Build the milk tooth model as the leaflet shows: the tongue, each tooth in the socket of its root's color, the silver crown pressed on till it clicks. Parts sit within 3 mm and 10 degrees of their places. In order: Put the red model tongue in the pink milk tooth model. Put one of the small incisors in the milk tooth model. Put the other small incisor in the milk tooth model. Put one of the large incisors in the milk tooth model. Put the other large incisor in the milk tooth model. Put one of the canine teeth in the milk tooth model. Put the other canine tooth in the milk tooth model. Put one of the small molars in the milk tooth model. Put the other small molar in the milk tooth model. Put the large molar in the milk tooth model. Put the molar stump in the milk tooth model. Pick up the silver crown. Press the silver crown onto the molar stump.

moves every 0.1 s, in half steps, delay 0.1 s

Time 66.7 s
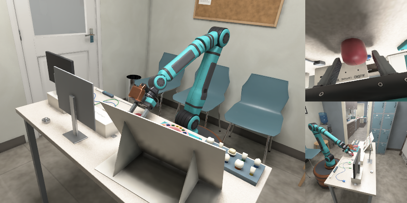C525 R485642488452567444576500435071

R500498502500502500460
R500498502500502500460
R500498502500500500460
R502498500500500500490
R502498500500500500490
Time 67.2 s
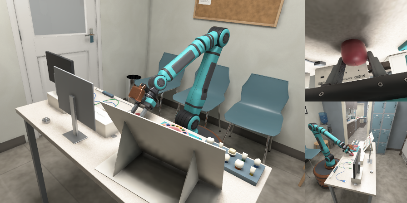C525 R485642488451567444575500434049

R502498500500500502490
hold
hold
R500498502500500500500
hold
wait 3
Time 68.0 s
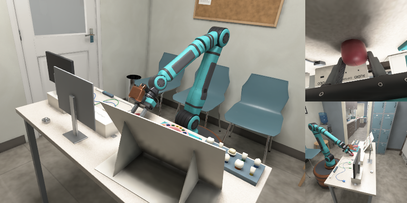C525 R485642488451567444575500434049

R502482502
R502464500
R507428495
R516404486
R540402463
R563418440
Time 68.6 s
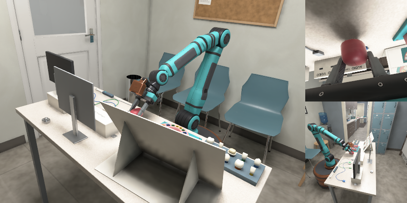C525 R486631487451567444575500434049

R584448419
R594472408498498500500
R601488401
R601498399
R603500400
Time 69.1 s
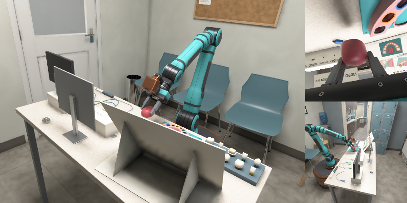C525 R503623470451567444575501434049

R601502401
R599508403
R592516410
R570528433
R544534460
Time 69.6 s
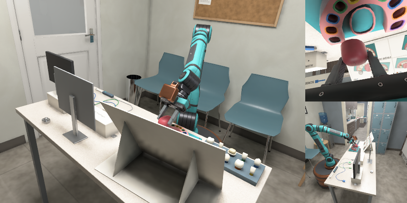C525 R522624451451567444575500434049

R521526483500498498500
R509516495
hold
hold
hold
